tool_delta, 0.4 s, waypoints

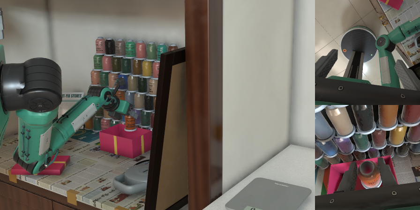R -129 622 1969, 49 58 65, 80 0 -60, 39. L -554 233 1594, 0 100 0, 99 0 13, 110. Camera 775, -1 28 96, 100 3 0

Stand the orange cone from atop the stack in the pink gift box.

R446508535500500500490 L500500500500500500500
